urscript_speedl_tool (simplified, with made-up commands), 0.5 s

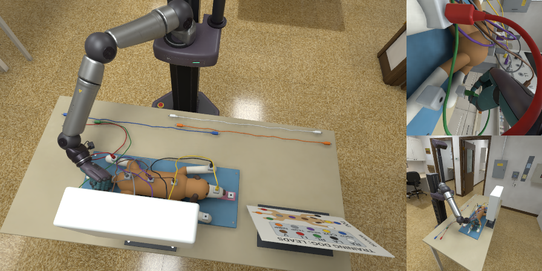R -336 992 218, -5 59 -81, 99 -7 -12, 1, tips 14 36 124, 16 59 125, 7 45 62, -11 43 56, -22 42 51. Base. Camera 1079, 5 90 44, 100 -5 0

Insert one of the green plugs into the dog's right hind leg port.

speedl(in_tool([0.000, 0.000, 0.000, 0.00, 0.00, 0.00]), a=5)
rq_move(222)
set_thumb([0.002, -0.018, 0.001])
set_index([0.001, 0.015, 0.000])
set_middle([-0.002, -0.002, 0.011])
set_ring([0.000, -0.004, 0.009])
set_little([-0.001, -0.002, 0.008])
set_base([0.000, 0.000, 0.000])
